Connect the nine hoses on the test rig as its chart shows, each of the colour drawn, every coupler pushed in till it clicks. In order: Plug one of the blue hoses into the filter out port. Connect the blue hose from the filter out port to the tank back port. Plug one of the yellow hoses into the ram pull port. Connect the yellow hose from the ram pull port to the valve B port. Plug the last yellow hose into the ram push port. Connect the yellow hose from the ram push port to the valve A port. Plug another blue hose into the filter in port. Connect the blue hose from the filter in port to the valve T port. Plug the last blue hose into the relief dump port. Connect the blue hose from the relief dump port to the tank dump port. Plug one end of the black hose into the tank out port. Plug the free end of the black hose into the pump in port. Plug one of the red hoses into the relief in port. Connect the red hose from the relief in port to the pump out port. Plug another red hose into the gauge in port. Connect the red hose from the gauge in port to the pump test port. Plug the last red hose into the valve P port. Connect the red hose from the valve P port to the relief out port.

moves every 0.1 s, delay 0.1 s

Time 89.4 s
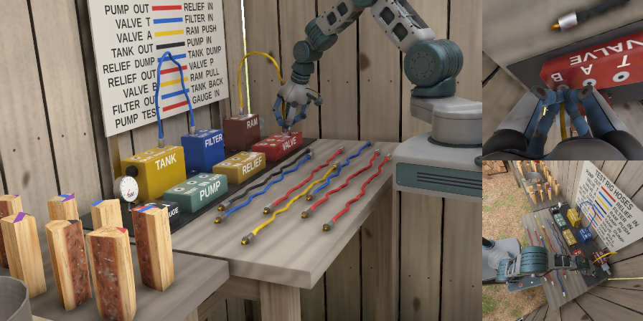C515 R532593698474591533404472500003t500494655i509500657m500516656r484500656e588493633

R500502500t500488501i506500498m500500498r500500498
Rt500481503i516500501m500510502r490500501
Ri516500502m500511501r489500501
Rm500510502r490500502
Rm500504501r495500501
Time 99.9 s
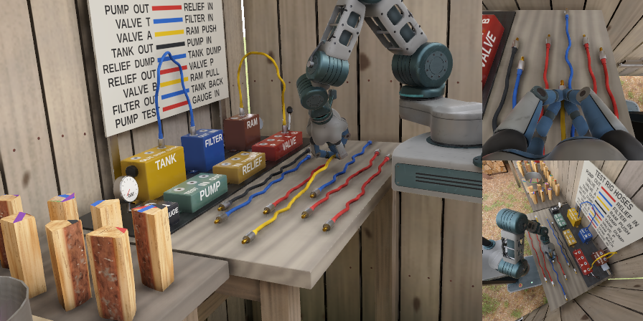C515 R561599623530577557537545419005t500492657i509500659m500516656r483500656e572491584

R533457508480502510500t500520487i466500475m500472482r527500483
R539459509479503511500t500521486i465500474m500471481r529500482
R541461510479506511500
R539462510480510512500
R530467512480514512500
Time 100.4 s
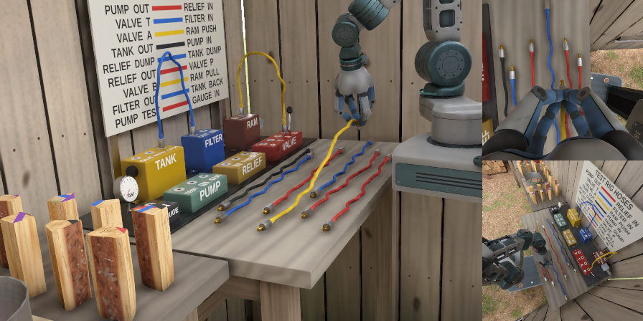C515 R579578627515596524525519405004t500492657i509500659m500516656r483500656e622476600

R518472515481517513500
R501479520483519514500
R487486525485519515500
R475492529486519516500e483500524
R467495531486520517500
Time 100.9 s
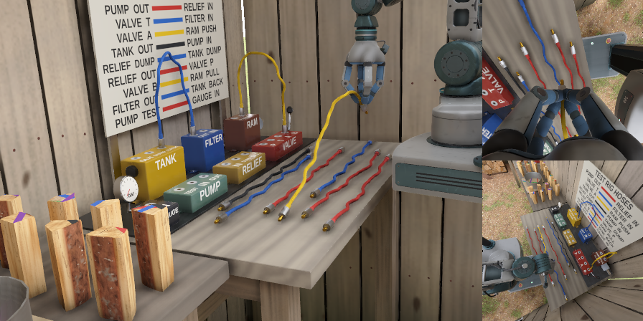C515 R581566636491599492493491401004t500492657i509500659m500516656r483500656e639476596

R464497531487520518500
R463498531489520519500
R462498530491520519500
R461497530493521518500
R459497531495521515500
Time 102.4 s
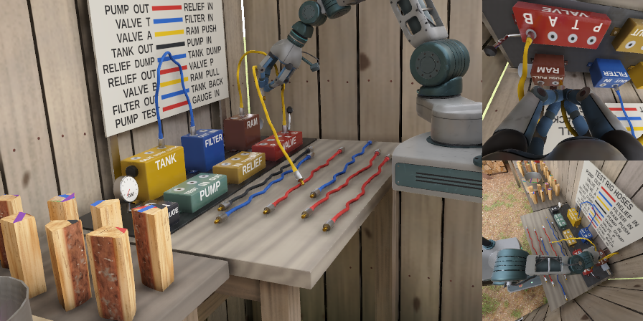C515 R514559686444580521421456458004t500492657i509500659m500516656r483500656e602484625

R456509528501507500500
R462517523
R468523518501502501500
R477525511
R486522507500501501500
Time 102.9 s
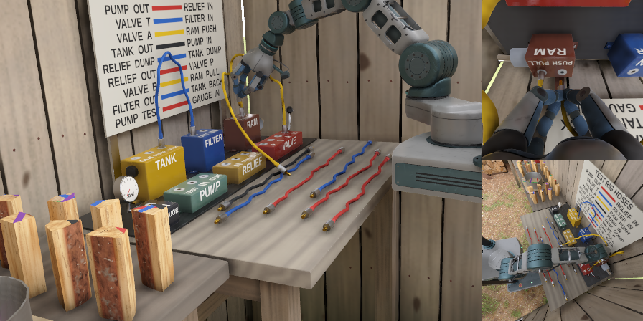C515 R494567699447580527417457465004t500492657i509500659m500516656r483500656e581498635

R492516503
R497511501
R499505500
hold
hold
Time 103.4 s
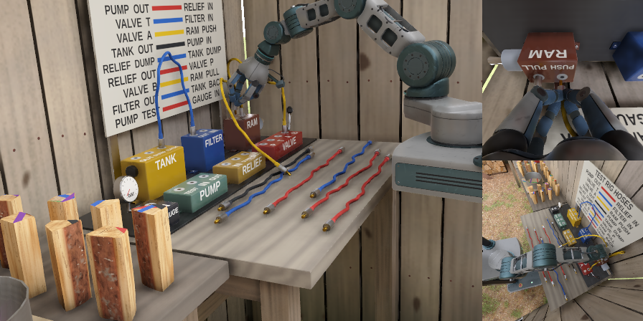C515 R492572700447580527417457465004t500492657i509500659m500516656r483500656e579500636

hold
hold
R500505500497500502500
R500508500495500504500
R499509502
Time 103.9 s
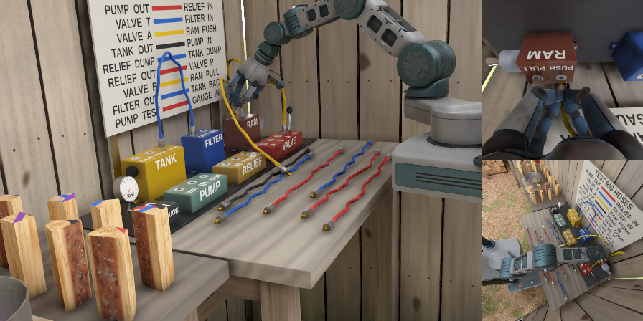C515 R492573700446580525418455466004t500492657i509500659m500516656r483500656e578500637

R497507502
R495506501
R495506502
R498505502
R500505501
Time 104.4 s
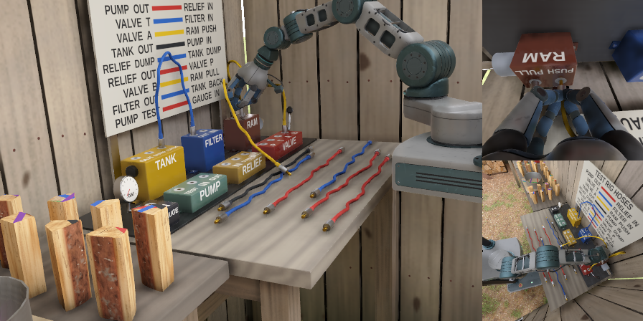C515 R491576700444580524418453467004t500493657i509500659m500516656r483500656e577503639

hold
R500504501
hold
hold
hold
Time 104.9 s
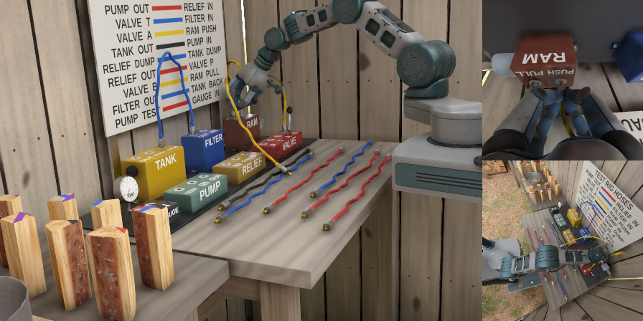C515 R491576700444580524418453466004t500493657i509500659m500516656r483500656e577503639

hold
R500507500t500524484i461500468m500466476r533500477
R500511500t500531476i452500454m500457464r542500465
R501514500499500501500t500532475i451500452m500456462r543500463
R500515500r543500463
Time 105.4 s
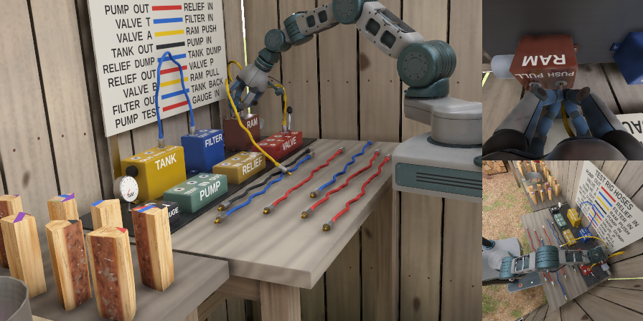C515 R491578700444579524419452466003t500493656i509500659m500515656r484500656e578504639

R500517500i451500451
R500519500t500531475
R500522499
R499522500
R499522500
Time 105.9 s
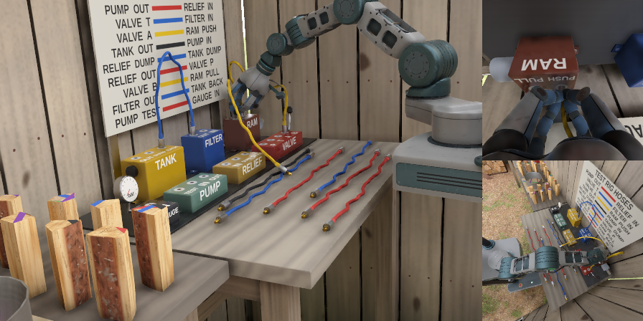C515 R491579700442578525420451466003t500493656i508500659m500515656r484500655e578504639

hold
Rr541500465
hold
hold
R499511501t500530476i452500452m500460465r540500466
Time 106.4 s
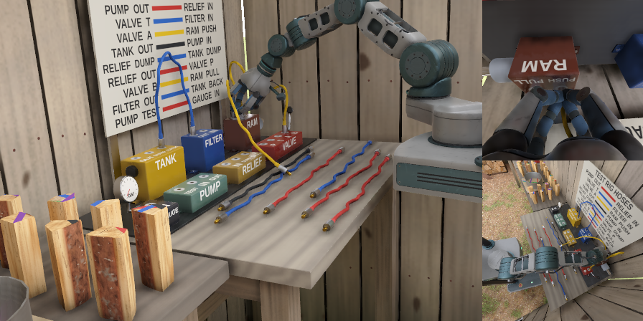C515 R492580700442577525420451465000t500494656i509500659m500513655r486500654e578504639

R499504501t500520485i463500468m500470477r531500478
R500503500t500498496i492500489m500492494r508500494
Rt500482501i514500498m500511502r491500502
Rt500482502i517500499m500514503r488500503
R498503501m500515504r486500504
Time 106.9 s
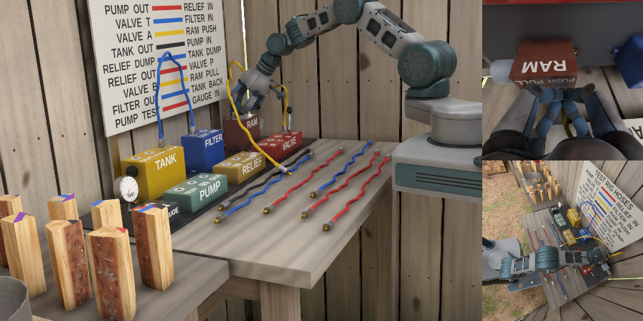C515 R492580700444579524419452466012t500485655i514500656m500516654r483500654e578504639

Rm500513504r488500504
Rt500498501m500504501r492500502
Rm500499500
hold
Rm500497499r500500501
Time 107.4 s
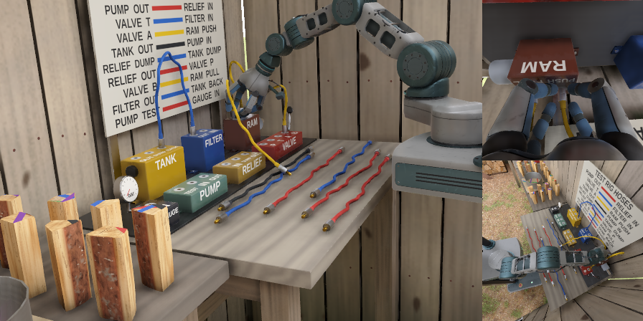C515 R491580700444579523419452467034t500475657i526500657m500528658r469500658e577504639

Rt500498500r502500500
Rt500498501r503500500
R503498499r503500499
R507493498r503500499
R515487493r503500499
R521481488500501501500t500501499
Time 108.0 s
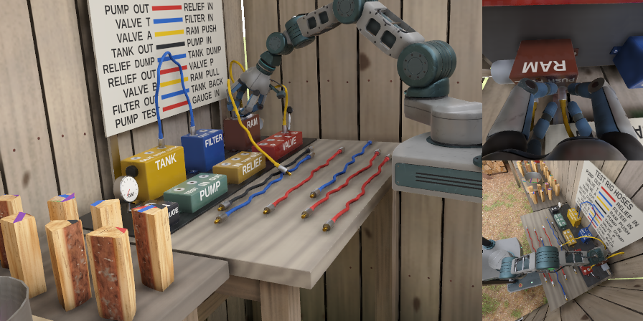C515 R493579700444579523419452467033t500473658i526500657m500526657r472500658e579503639

R528479481r502500499
R532482473
R534489465499501500500
R534495460499502500500
R534499458498502498500
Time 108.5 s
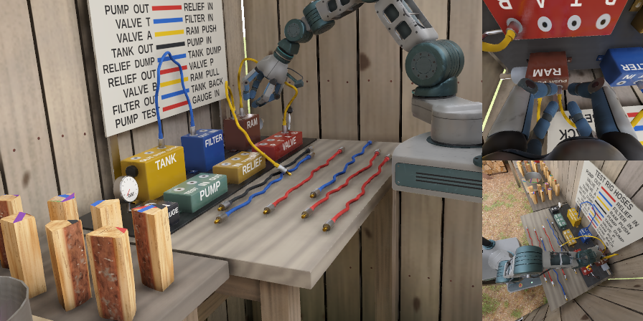C515 R508570688444579525418452468032t500474657i526500657m500526657r475500657e593489629

R534500457497501496500e531483473
R534500457496501493500
R534499457495501490500
R532499456493500488500r499500500
R532500457492500486500
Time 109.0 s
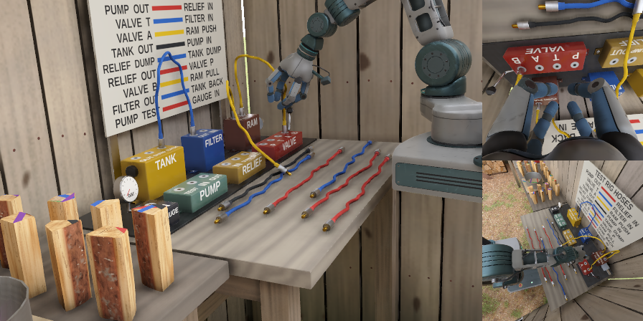C515 R527570666452585523413458473032t500474657i526500657m500526657r475500657e608479614

R533500457492501485500
R531500457492501484500
R523502459492500484500
R512505462491500485500
R495510465491500485500
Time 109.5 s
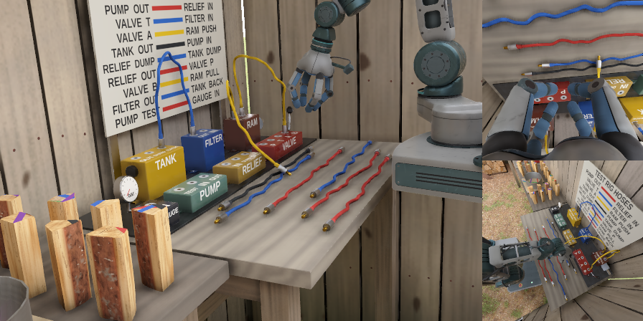C515 R544571641478597510404481478032t500474657i526500657m500526657r474500657e615476604

R478514468491500485500
R465519471492500485500
R458521474492500485500
R458522476492500486500
R462523479493500488500
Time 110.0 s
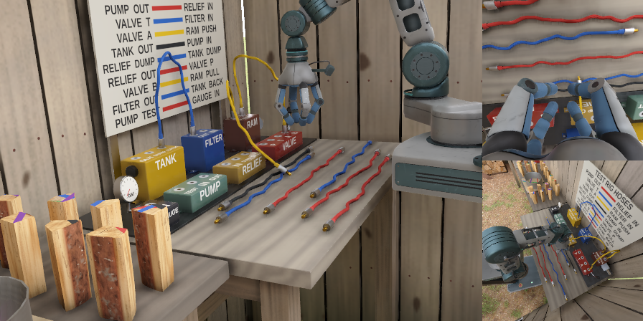C515 R533578626503600496402502480032t500474657i526500657m500526657r474500657e592480607

R472524484495500491500
R481524489496500493500
R490522494497500495500
R496519498498500497500
R499513500
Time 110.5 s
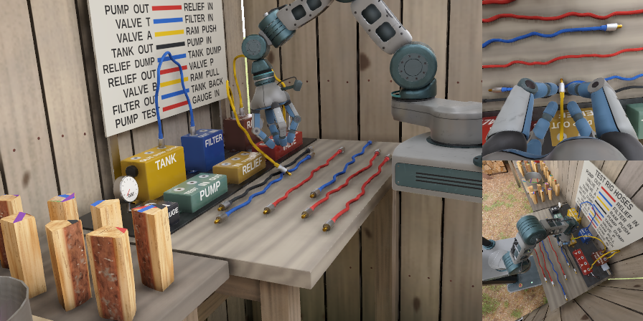C515 R520591618520597487404517479032t500474657i526500657m500526657r474500657e566490610

R500509500499500500500e498506504
R500505500e499504503
Re501502502
hold
hold
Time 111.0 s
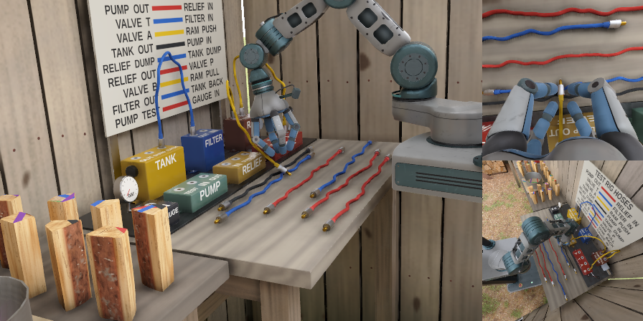C515 R520595618521597486404518479032t500474657i526500657m500526657r474500657e564493611

hold
R500505502499498498500
R499511504498496497500
R497518504498496496500
R498520503498496496500
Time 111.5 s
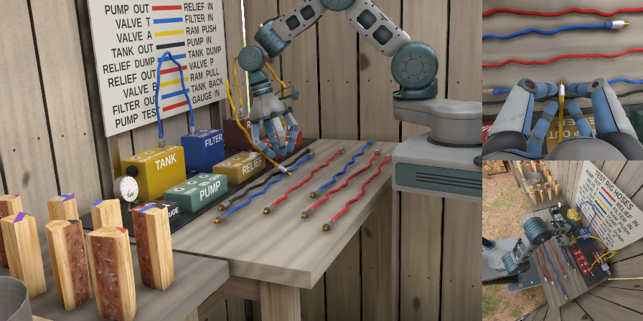C515 R520597619524596485405520476032t500474657i526500657m500526657r474500657e562495612

R499518502
R500514501
R500508500500500500500
hold
hold
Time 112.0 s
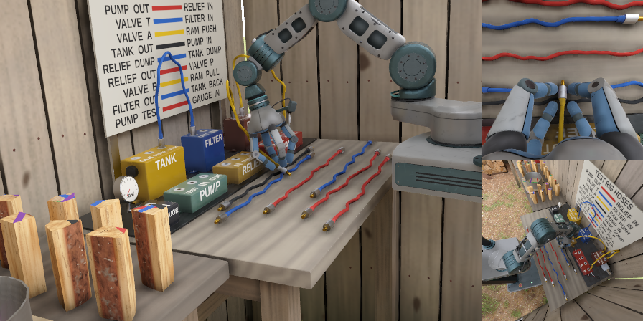C515 R519605620528595484407523472032t500474657i526500657m500526657r474500657e556500614

Rt500504500i496500500m500496500r504500500
hold
Rt500504500m500496500r504500500
Rt500504500i496500500m500495500r504500500
Rt500504500i496500500r504500500
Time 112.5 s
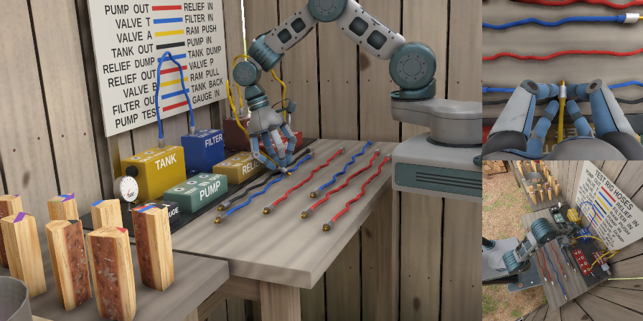C515 R519605620528595484407523472024t500478657i523500657m500522657r478500657e556500613

Rt500504500i496500500m500495500r504500500
Rt500504500i496500500m500495500r499500500
Rt500504500i496500500m500501500r498500500
Rt500505500i496500500m500501500
Rt500505500i496500500
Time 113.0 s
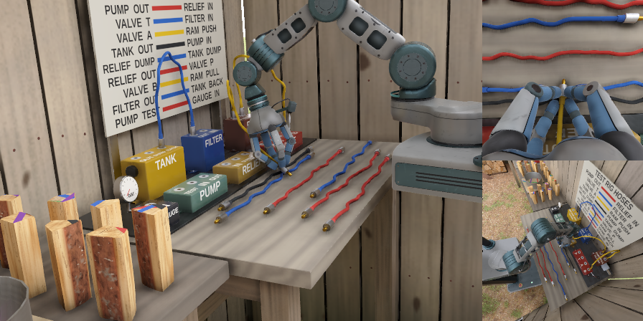C515 R519605620528595484407523472015t500484657i517500657m500518658r478500658e556500613

Rt500505500i496500500
Rt500505500i496500500
Rt500505500i496500500
Rt500500499i495500500
Rt500499499i495500500
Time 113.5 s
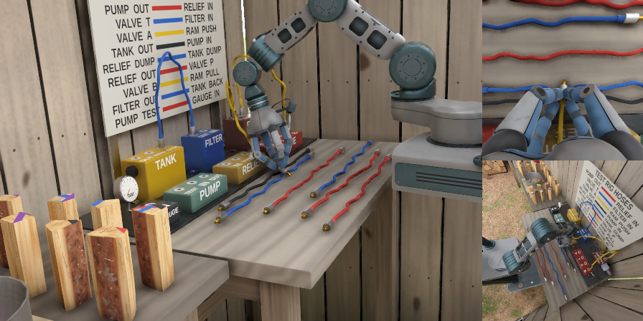C515 R519605620528595484407523472010t500490658i513500658m500520658r478500657e556500613

Ri494500499
Rt500505498i493500496m500493497r505500498
Rt500513493i482500488m500481490r518500491
Rt500520488i471500479m500471482r528500483
Rt500521486i469500476m500470480r530500481
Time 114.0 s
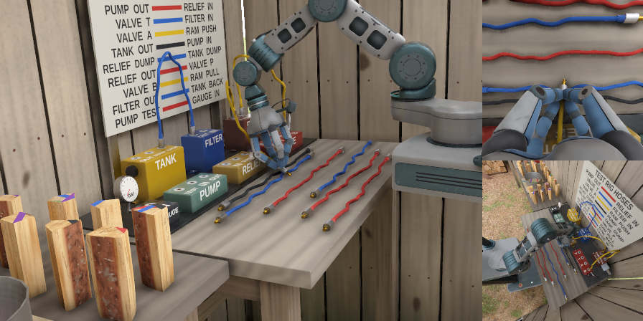C515 R519605619528595484407523472006t500491657i510500657m500516656r481500656e556500613

Rt500520487i470500478
hold
hold
R500496501
R500491501
R501483502501501502500
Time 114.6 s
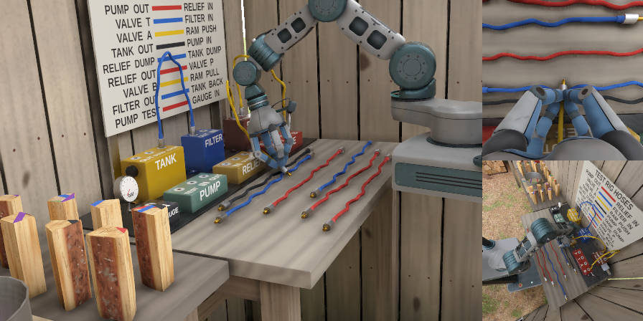C515 R519604620528595484407523472004t500492656i509500657m500515656r482500656e557500613

R502475505503502504500t500517490i473500481m500475484r525500485
R505470514505503507500t500513493i479500486m500480489r519500490
R507469524507504509500
R509472536509505511500t500516491i476500483m500477486r522500487
R510476543510505512500t500518489i473500480m500474483r526500484
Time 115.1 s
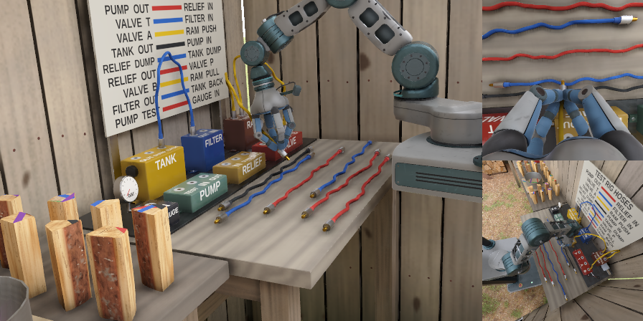C515 R521590628516598491403514479005t500492656i509500657m500516656r481500656e571489613

R511479548510506512500t500520487i470500478m500471481r528500482
R512480549510506511500
R512480550511505511500t500517489i473500481m500475484r525500485
R512480549512505511500t500513492i479500486m500480488r519500489
R512480549512506511500t500514492i477500485m500479487r521500488
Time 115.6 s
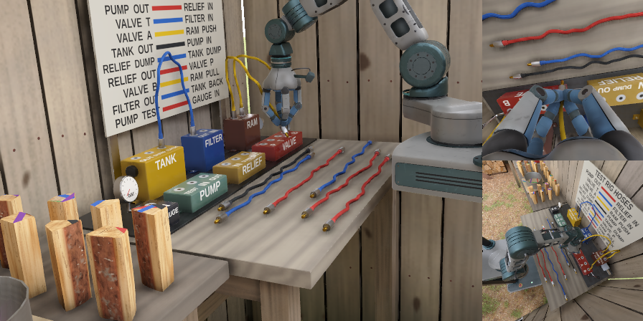C515 R526581651496600507401497489004t500492656i509500657m500515656r482500656e585484615

R511483548512506511500t500516490i474500482m500476485r524500486
R506491546512505511500t500518488i471500479m500473482r527500483
R502501541512505510500t500519487i470500478m500472481r528500482
R497513533511505509500
R494522524509504507500t500519488
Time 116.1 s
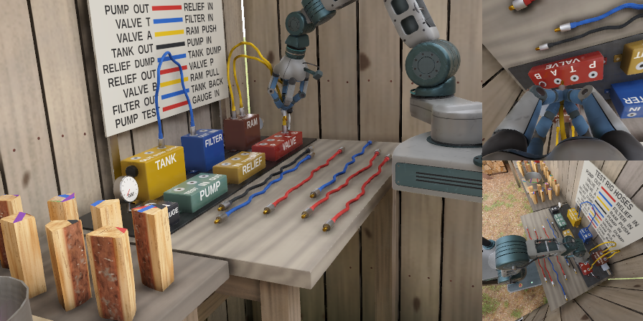C515 R529574676479593529402479496004t500492656i509500657m500515656r482500656e595483618

R494524515506502505500
R495522508504501503500
R496515503502501502500e496508505
R498509501t500517490i473500481m500475484r525500485
Rt500513492i478500486m500480488r519500489
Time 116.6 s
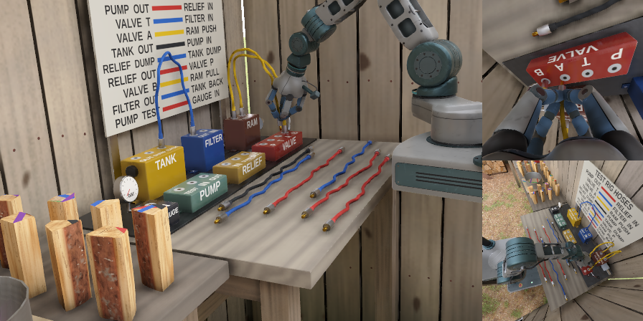C515 R526585684473588539404471497004t500492656i509500657m500515656r482500656e591487622

hold
Rt500513492
Ri478500486
hold
hold
R500504499499500505500
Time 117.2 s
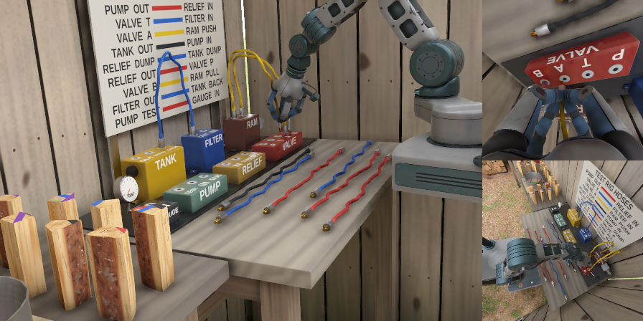C515 R526585685472588539404471497004t500492656i509500657m500516656r482500656e591487622

R500508498499500509500
R500509500499500507500t500514491i477500484m500479487r521500488
R497507502t500513492i478500486m500480488r519500489
R496505504
R497505504
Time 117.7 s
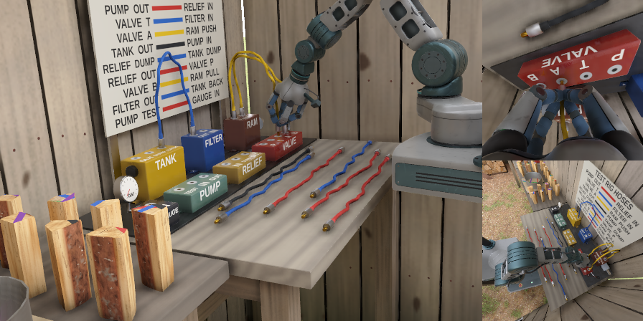C515 R525589685465586538407463497004t500492656i509500657m500516656r482500656e593488624

R499504502
R500504500
hold
Rt500515491i475500483m500477486r522500487
Rt500517490i473500481m500474484r525500485
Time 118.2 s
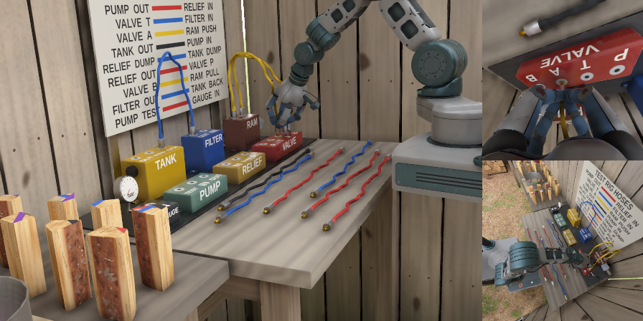C515 R525590685465585538407463497004t500492656i509500657m500515656r482500656e591489625

Rt500519488i470500478m500472481r528500482
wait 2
R501506499t500527480i460500464m500461468r539500470
R501510499t500530477i456500458m500457463r542500465
R501512499t500530476i456500457m500457462r543500464
R501514499
R502514499
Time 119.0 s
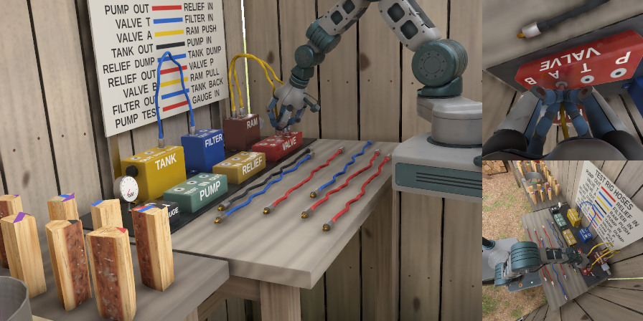C515 R525592685464585539407462497002t500493655i509500656m500515656r483500655e591490625

R502517499
R502520499
R502523499
Rt500529477
hold
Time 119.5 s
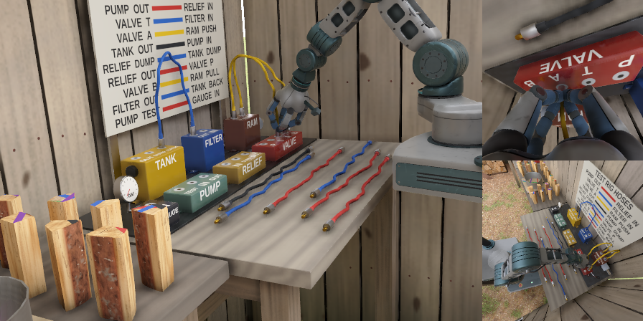C515 R525594685463584540408461497002t500493655i509500656m500515656r483500655e590491626

hold
R501511499t500529478i456500458r542500465
R500504500t500520485i466500470m500466474r534500475
R500503500t500500496i491500490m500488491r514500492
R500503500t500484502i513500500m500508501r495500501
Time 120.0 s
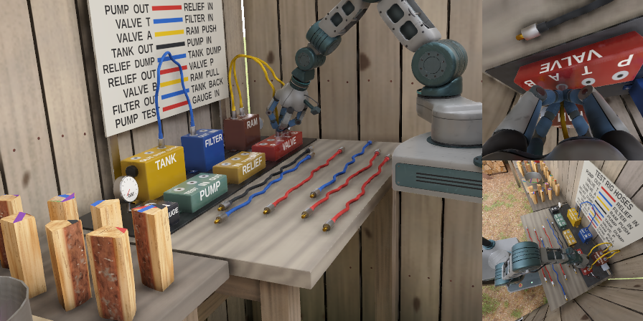C515 R525593685464585539407462497003t500493655i509500656m500515656r482500655e590490626

Rt500482503i517500501m500511502r491500502
Ri515500503m500512503r491500503
Rm500510502
Rm500503501r497500501
Rr500500501
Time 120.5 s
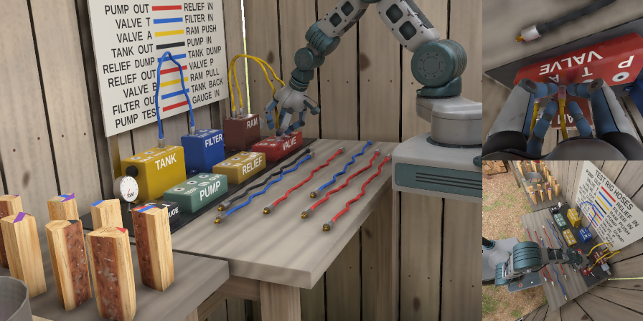C515 R525594685465586538407463498034t500474657i525500657m500528658r473500658e590491626

Rm500498500r501500500
R501497498
R504492496
R509485492
R516478488
R525476488499497498500
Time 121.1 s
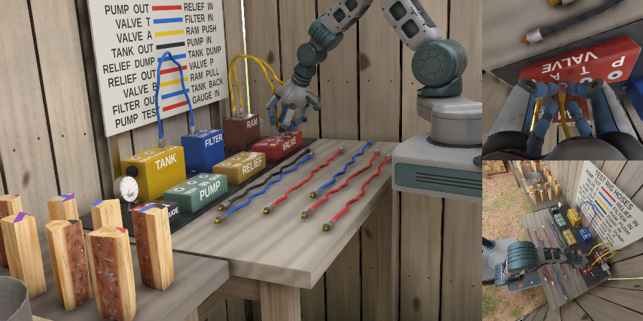C515 R528590683465586538407463497033t500474657i526500657m500526658r474500658e593488624

R532481492496494496500
R536490499494489494500
R535498504491483491500
R532501506490479488500
R528503506490478486500
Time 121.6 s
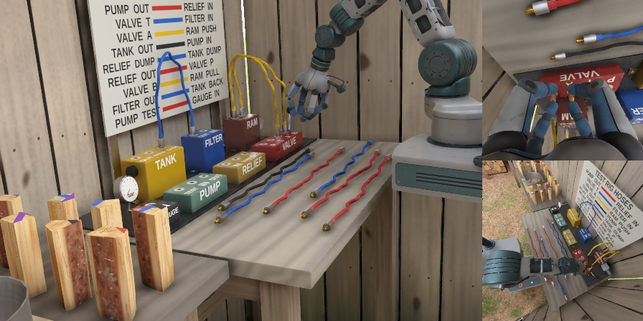C515 R546583681470593520406474479033t500474657i526500657m500526658r474500658e608484624

R526503505491477484500
R525503505493477484500
R525503505494477484500
R525502504496477483500
R525502504497478482500
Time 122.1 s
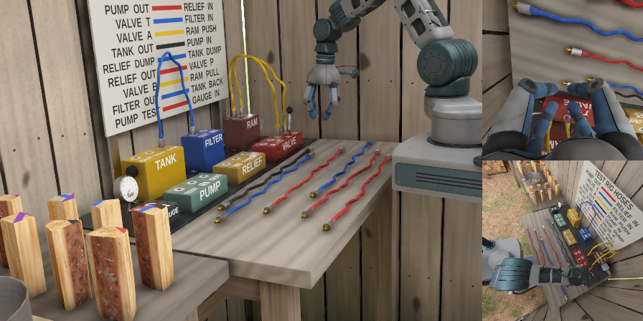C515 R561585683495600501418496443033t500474657i526500657m500526658r474500658e604488631

R524503503499478482500
R524504503500477482500
R524503503502477482500
R524503502504477482500
R525503502505477482500
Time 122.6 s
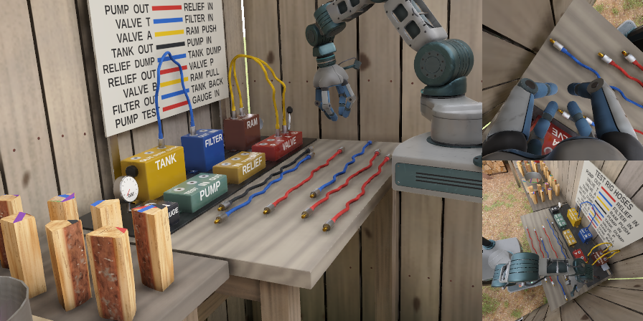C515 R575586685525597506450518415033t500474657i526500657m500526658r474500658e596491631

R526503502507477483500
R525503503508477483500
R526503502510477484500
R526503502511477485500
R526504502512477486500
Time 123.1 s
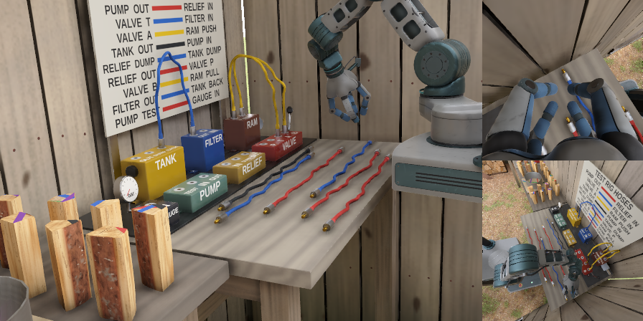C515 R587588687542586530492536407033t500474657i526500657m500526658r474500658e593490626

R525505502513477486500e504500486
R521508501513478488500
R516513500512481491500
R508517499510484493500
R503520499507489495500
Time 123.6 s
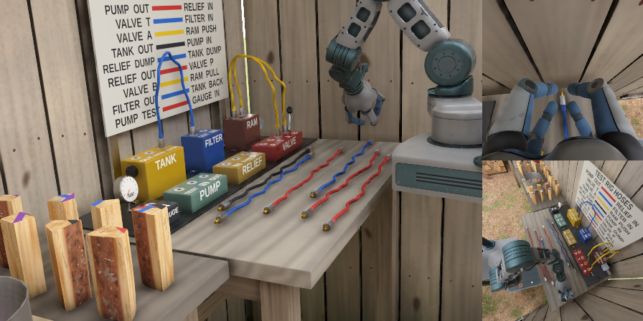C515 R598592688540567563534553422033t500474657i526500657m500526658r474500658e594490620

R501518499504493498500
R500513500502497499500
R500507500501499500500
hold
hold
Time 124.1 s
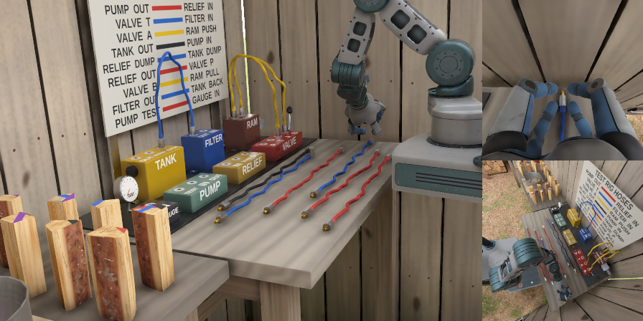C515 R598598688536561570543556429033t500474657i526500657m500526658r474500658e587497621

hold
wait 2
R500504499
R500509498
R499515498500501499500
R499518499
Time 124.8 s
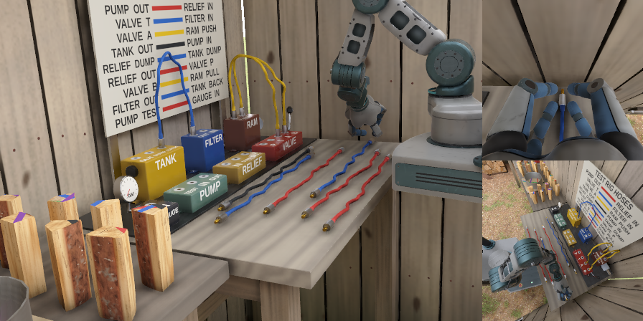C515 R599600688536562570543556429033t500474657i526500657m500526658r474500658e586498621

R499516499
R501512499
R500507500
R500505500t500505500i495500500m500494500r506500500
R500503500
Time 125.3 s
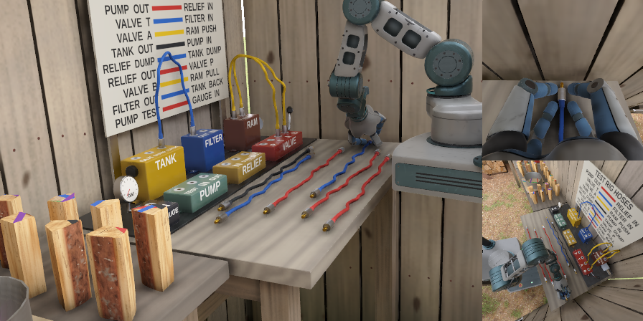C515 R598607688537561570543556429033t500474657i526500657m500526658r474500658e580504623

R500503500t500505500i495500500m500494500r506500500
R500503500t500505500i495500500m500494500r506500500
R500503500t500505500i495500500m500494500r506500500
R500502500t500505500i495500500m500499500r500500499
R500503500t500505500i495500500m500500499r499500499
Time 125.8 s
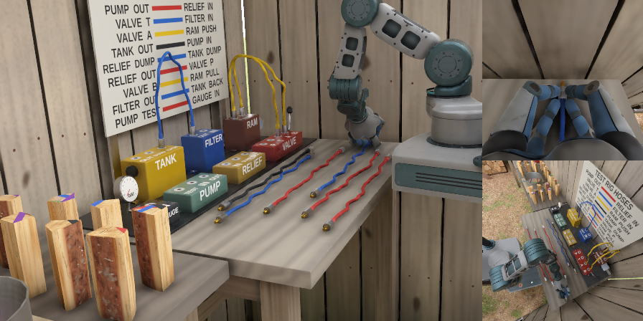C515 R598609688537561570543556429018t500482658i519500658m500519658r481500658e579505623

R500505500t500505500i495500500
R500505500t500505500i495500500
Rt500505500i495500500
Rt500505500i495500500
Rt500506500i494500500
